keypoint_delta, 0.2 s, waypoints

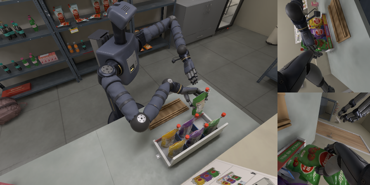R 331 666 480, 50 38 -78, 84 0 54, 53, tips 23 13 125, 21 83 125, 4 80 126, -13 92 120, -28 99 105. L 377 666 716, 70 64 -31, 40 0 91, 96, tips 15 19 118, 21 -112 122, 4 -113 121, -13 -114 118, -28 -112 97. Base. Camera 1658, -4 75 66, 100 5 0

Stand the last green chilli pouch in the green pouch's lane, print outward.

R500499501512500507486500491t498507499i499495500m500498499r500499500l500501500 L500500500t500500500i500495497l500501499 B500500500
